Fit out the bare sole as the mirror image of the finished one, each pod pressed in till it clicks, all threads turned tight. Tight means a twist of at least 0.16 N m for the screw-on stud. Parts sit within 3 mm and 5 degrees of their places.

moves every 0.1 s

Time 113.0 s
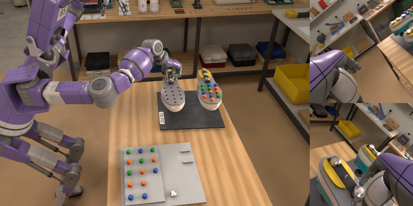C537 R516685543500600500590500543017t516524624i515569626m506543574r490540566e448656475 L443637631500600500400500490096t515512623i521394624m504394625r487393622e382645662

R500500500500507500500
R500500500500505500500t499504500i500494500
Rt499503500i500494500
Rt499503500i500496500
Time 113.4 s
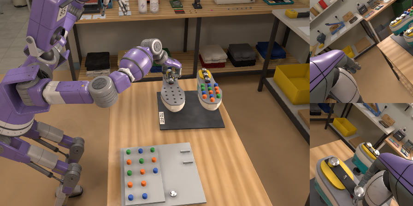C537 R516685543500600500593500538010t515528624i515564626m506543574r490540566e448655476 L443637632500600500400500490096t515512623i521394624m504394625r487393622e382645662

Rt500506498i501492497
Rt502520493i504478491m500500497r500500497
Rt504533486i506467483
Rt504535485i506466482m500500497r500500497
Ri506465482m500500497r500500497
Rt504535484m500500497r500500497
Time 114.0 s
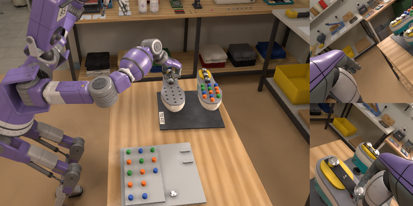C537 R516685543500600500593500538007t515530624i516561625m506544571r490540562e448655476 L443637631500600500400500490096t515512623i521394624m504394625r487393622e382645662

Rm500500497r500500497
R499500500500501500500m500500497r500501497e500496500
R500500500500507500500e499494501
R500500500500512500500t505534484m500500497r500501497
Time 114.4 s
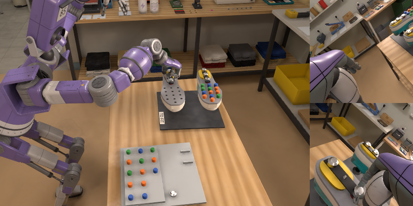C537 R516685543500600500594500534007t514530624i516562625m506544567r490541558e448654476 L443637631500600500400500490096t515512623i521394624m504394625r487393622e382645662

R500500500500515500500
R500500500500516500500m500500497r500501498
R500500500500516500500
R500500500500515500500
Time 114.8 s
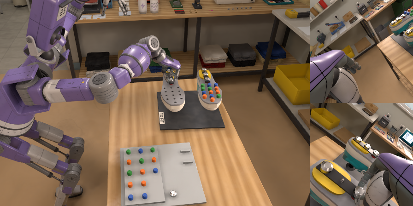C537 R516685543500600500599500511007t512530623i516561625m506544564r490542556e448653479 L443637632500600500400500490096t515512623i521394624m504394625r487393622e382645663

R500500500500515500500t510535484m500501499r500501500
R500500499499515500500
R500500499499515500500
R500500500500515500500
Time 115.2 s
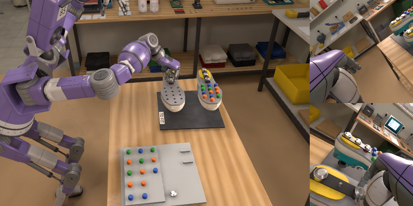C537 R516685543500600500599500489008t511530623i516561625m506545563r490543556e449652484 L443637632500600500400500490096t515512623i521394624m504394625r487393622e382645662

R500500500500512500500
R500500500500507500500t512535484i506466482
R500500500500505500500
R500500500500505500500
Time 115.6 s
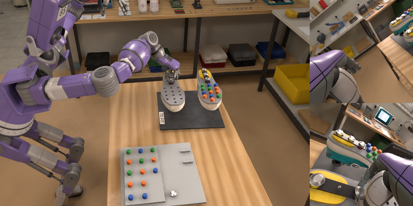C537 R516685543500600500597500475008t512530624i516561625m506545563r490543556e449651487 L443637631500600500400500490096t515512623i521394624m504394625r487393622e382644662

R500500500500505500500e499495504
R500500500500506500500
R500500500500506501500
R500500500500505501500t513536483
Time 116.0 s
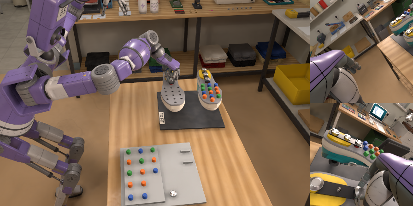C537 R516685543500600500595500468008t512530624i516561625m506545563r490543556e449650489 L443637631500600500400500490096t515512623i521394624m504394625r487393622e382645662

R499500500499505500500
R499500500500506500500
R500500500500506500500
R500500501500505500500
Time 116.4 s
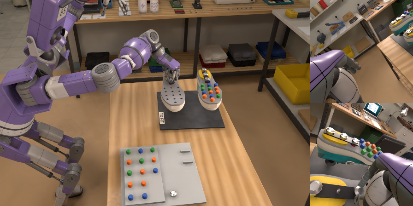C537 R516685543500600500592500460008t513530624i516561625m506545563r490543556e449650491 L443637631500600500400500490096t515512623i521394624m504394625r487393622e382645662

hold
hold
R500500500500501500500t510528489i504474489
Rt504510497i501491497
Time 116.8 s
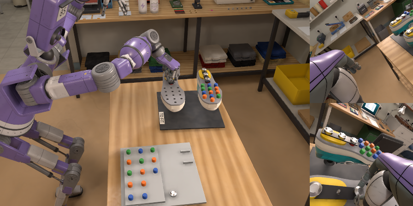C537 R516685543500600500591500458008t513530624i516562625m506545563r490543556e449650492 L443637631500600500400500490096t515512623i521394624m504394625r487393622e382645662

Rt500499500i500501500
Rt500499500i500501500
Rt501498500i500501500
Rt501498500i500502500
Rt501495500i500505500m500500502r500499502
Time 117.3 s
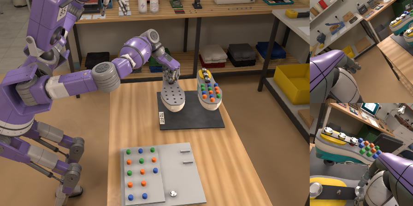C537 R516685543500600500591500458013t513527624i516564626m506545563r490543556e449650492 L443637632500600500400500490096t515512623i521394624m504394625r487393622e382645662

Rt502491500i500511499m500499506r500499505
Rt502491501i499511500m500498507r500497506
Ri499507500m500499507r500498506
Rm500500505r500499505
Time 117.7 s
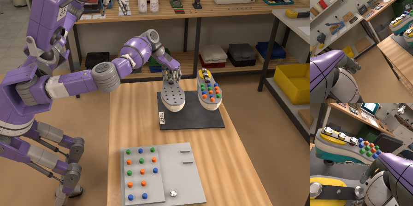C537 R516685543500600500591500458027t515517625i515576625m506543570r490540562e449650492 L443637632500600500400500490096t515512623i521394624m504394625r487393622e382645662

Rm500501504
Rr500500502
Rt500501500
hold
R500499500
R500497500
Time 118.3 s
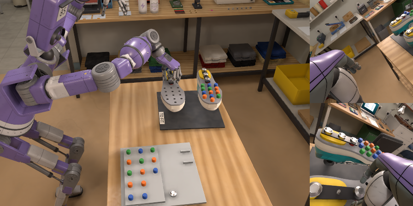C537 R516685543500600500591500458028t515517625i515576625m506544574r490540566e449650492 L443637632500600500400500490096t515512623i521394624m504394625r487393622e382645662

R500492500
R500488498
R499485485500501500500
R499486469500503500500
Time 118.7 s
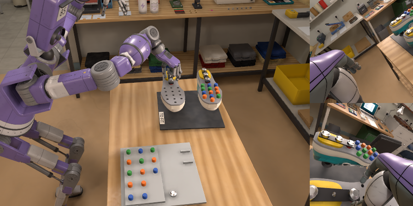C537 R516680540500600500590500457028t515517625i515576625m506544574r490540566e449647491 L443637632500600500400500490096t515512623i521394624m504394625r487393622e382645662

R499493456500504500500
R499500449500504500500e495500459
R499504445500504500500e491503454
R499504444500504500500e489505456
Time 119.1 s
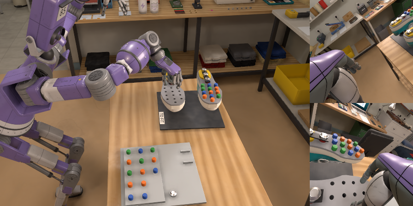C537 R515679519501600500588500452028t515517625i515576625m506544574r490540566e446648473 L443637631500600500400500490096t515512623i521394624m504394625r487393622e382645662

R499505444500504501500e488506460
R499505446500504501500e486506463
R499508446499504500500e485508465
R499512447499503500500e484509467
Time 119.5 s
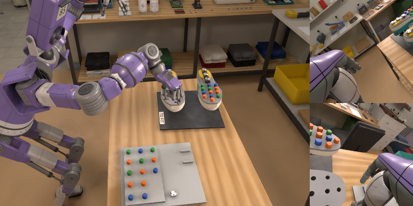C537 R514682494500600500585500447028t515517625i515576625m506544574r490540566e440651456 L443637632500600500400500490096t515512623i521394624m504394625r487393622e382645663

R499515448500503501500e483510469
R499517447500504500500e482510471
R499518449500504500500e482510474
R499519448500504500500e482510476
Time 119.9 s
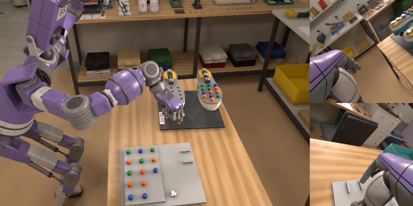C537 R513689471500600500582500442028t515517625i515576625m506544574r490540566e432655443 L443637632500600500400500490096t515512623i521394624m504394625r487393622e382645663

R499518449500504500500e482509479
R499518448500504500500
R499518449500504500500
R499518449500504500500
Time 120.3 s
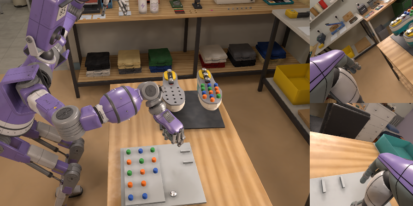C537 R513697449500600500578501438028t515517625i515576625m506544574r490540566e424660435 L443637631500600500400500490096t515512623i521394624m504394625r487393622e382644663

R499519447499504500500
R499518449499504499500
R499518449500504499500e491505492
R499518451500504500500e493503495
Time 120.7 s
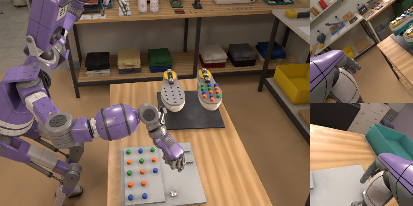C537 R512705426500600500574500433028t515517625i515576625m506544574r490540566e419663430 L443637631500600500400500490096t515512623i521394624m504394625r487393622e382645663

R499518458500504500500e498504498
R499518468500503500500
R500512482499502499500
hold
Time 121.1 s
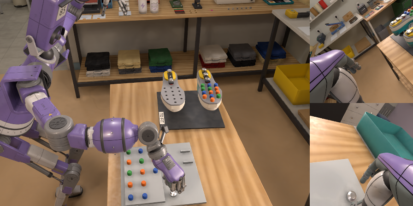C537 R512712411500600500571500430028t515517625i515576625m506544574r490540566e418665430 L443637631500600500400500490096t515512623i521394624m504394625r487393622e381644663

R500500500
R500499500500500500500
hold
R500500501
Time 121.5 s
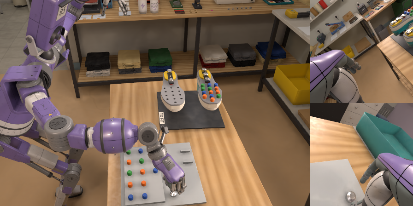C537 R512712411500600500571500430028t515517625i515576625m506544574r490540566e418665430 L443637631500600500400500490096t515512623i521394624m504394625r487393622e381644663

hold
R500502500t500504500i500497500
R500510499t500505499
R501517499t501516497i501485497m500500498r500500498
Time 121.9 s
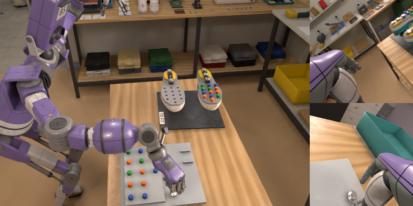C537 R512714411500600500571500430024t515520625i515574625m506544574r490540566e418666430 L443637632500600500400500490096t515512623i521394624m504394625r487393622e381644663

R501518500t500502500i500497500m500500501r500500501
R500515500t501510498i501490498m500500499r500500499
R500512500t500494501i499505501m500500501r500500501
R500508500
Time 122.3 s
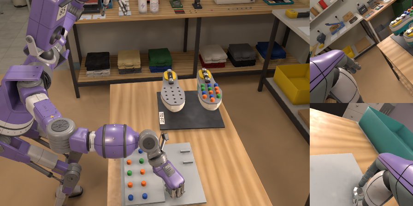C537 R512721411500600500571500430011t516529623i516566624m506544573r490540565e419668430 L443637631500600500400500490096t515512623i521394624m504394625r487393622e381644663

Rt499492501
hold
Rt500496501i500503501
hold
Rt500501501i500500501
Rt500505500i500496500
Rt500506500i500495500
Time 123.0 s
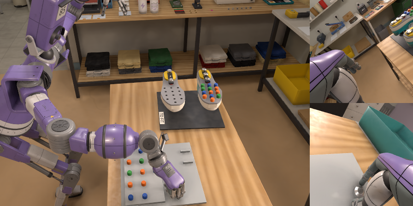C537 R512721411501600500571500430019t515523625i515570626m506544574r490540566e419668430 L443637632500600500400500490096t515512623i521394624m504394625r487393622e381644663

Rt500506500i500494500
Rt500506500i500494500
Rt500506500i500494500
Rt500506499i500492499
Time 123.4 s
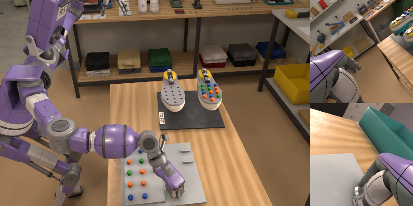C537 R512721411501600500571499430011t515529625i515566626m506544574r490540566e419668430 L443637632500600500400500490096t515512623i521394624m504394625r487393622e381644663

Rt500503499i500495499
Rt501507498i502490497m500500499r500500499
Rt501512496i502486495m500500497r500500497
Rt501514496i502485495
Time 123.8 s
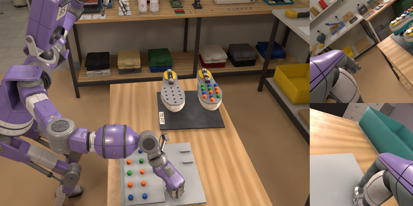C537 R512721411501600500571499430009t515530625i515563626m506544573r490540565e419668430 L443637632500600500400500490096t515512623i521394624m504394625r487393622e381644663

Rm500500497r500500497
Rm500500497r500500497
Rm500500497
Rm500500497r500500497
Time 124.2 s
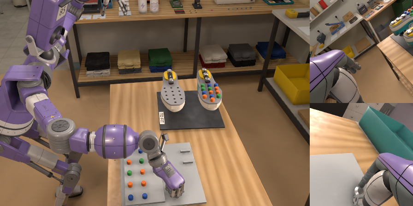C537 R512721411501600500571499430008t515530624i515563625m507544569r490540561e419668430 L443637632500600500400500490096t515512623i521394624m504394625r487393622e381644663

hold
R499500500m500500497r500501497
R499496500
R500488500m500500497r500501498
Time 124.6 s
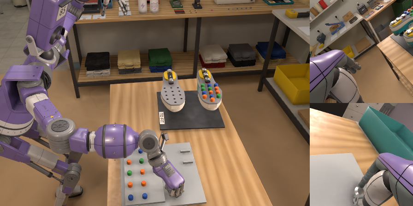C537 R512720411500600500571500430009t515530624i515563625m507544565r490541557e418668430 L443637631500600500400500490096t515512623i521394624m504394625r487393622e381644663

R500481503500499500500
R500479520500494500500
R501480538500489500500m500501498r500501499
R501480548500487500500e500492499
